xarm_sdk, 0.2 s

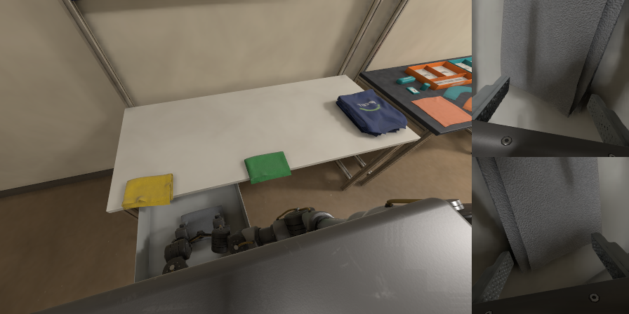R 346 8 715, 47 0 -88, 88 0 47, 100. L 345 167 715, 47 0 -88, -88 0 -47, 100. Base. Head -14 54. Camera 121 -18 1603, 56 -14 -81, -25 -97 0
right.set_servo_cartesian([345.9, 7.8, 714.5, 152.2, -0.1, 90.0])
right.set_gripper_position(776)
left.set_servo_cartesian([345.3, 166.8, 714.6, -152.1, -0.3, -89.9])
left.set_gripper_position(774)
base.move(0.0, 0.0, 0.0)
head.move(-14.2, 54.4)

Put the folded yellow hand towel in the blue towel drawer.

right.set_servo_cartesian([345.9, 7.9, 719.4, 152.0, -0.1, 90.0])
left.set_servo_cartesian([345.3, 166.8, 719.5, -152.0, -0.3, -89.9])
head.move(-14.3, 54.4)
